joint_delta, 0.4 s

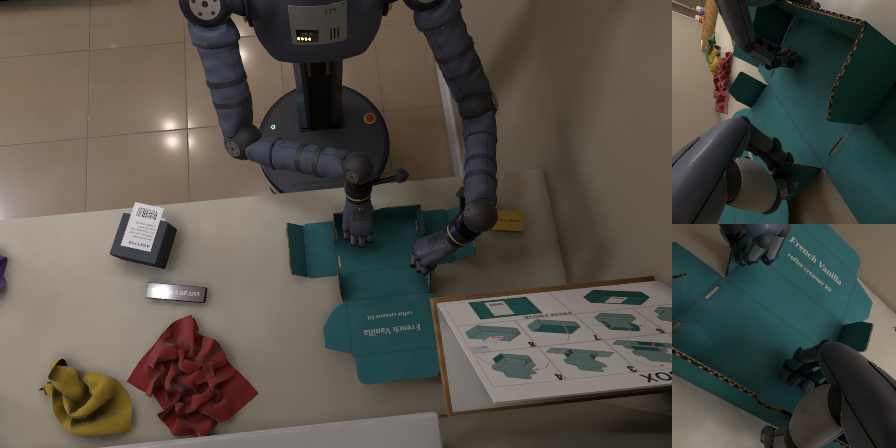R joints 39 0 -59 92 7 -96 61, 496 74 21, -11 1 -99, 99 -3 -11, 54, tips 14 11 125, 22 80 126, 4 81 125, -13 82 122, -27 85 110. L joints 36 28 -22 81 65 -76 -88, 626 216 51, 48 4 -88, 5 100 8, 0, tips 15 -39 123, 23 -52 125, 6 -51 124, -10 -40 61, -21 -40 55. Torso joints 708. Base. Camera 800 -30 1279, -24 2 -97, 10 100 0

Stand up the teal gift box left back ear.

R500498503483508503496504t500501500i499508500m499502501r500500500l500500500 L368533541639469640450501t505470484i496518491m499512492r500499495l500499497 B500500500
